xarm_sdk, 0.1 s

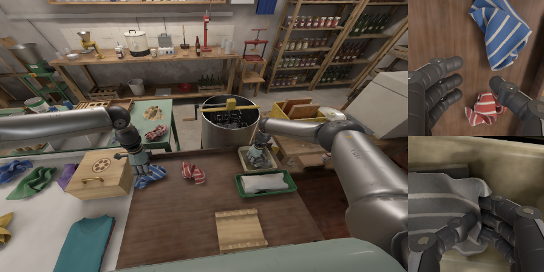R 590 -385 27, 1 -7 -100, -20 98 -7, 1, tips 0 -7 142, 23 7 145, 0 11 146, -23 7 145. L 507 232 186, -1 0 -100, 100 -1 -1, 32, tips 0 26 145, 23 -24 147, 0 -24 146, -23 -24 147. Base. Camera 136 -9 776, 68 -8 -73, -11 -99 0
right.set_servo_cartesian([590.3, -384.6, 26.6, -176.1, -0.3, -168.7])
right.set_gripper_position(3)
right.move_thumb(0.0, -7.2, 142.2)
right.move_index(23.0, 6.8, 144.9)
right.move_middle(0.0, 11.0, 146.0)
right.move_ring(-23.0, 6.6, 144.8)
left.set_servo_cartesian([506.9, 231.7, 185.9, -179.4, -0.1, 89.6])
left.set_gripper_position(215)
left.move_thumb(0.0, 25.5, 144.8)
left.move_index(23.0, -23.8, 146.5)
left.move_middle(0.0, -24.1, 146.5)
left.move_ring(-23.0, -23.7, 146.6)
base.move(0.0, 0.0, 0.0)

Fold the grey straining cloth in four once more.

right.set_servo_cartesian([590.9, -384.7, 27.3, -176.1, -0.2, -168.7])
right.set_gripper_position(0)
right.move_thumb(0.0, -2.2, 140.2)
right.move_index(23.0, 5.7, 144.2)
right.move_middle(0.0, 5.9, 144.9)
right.move_ring(-23.0, 6.0, 144.5)
left.set_servo_cartesian([506.8, 231.9, 186.0, -179.4, -0.1, 89.7])
left.set_gripper_position(217)
left.move_thumb(0.0, 25.7, 144.8)
left.move_index(23.0, -23.6, 146.4)
left.move_middle(0.0, -24.2, 146.4)
left.move_ring(-23.0, -23.8, 146.6)
base.move(0.2, -0.1, 0.0)
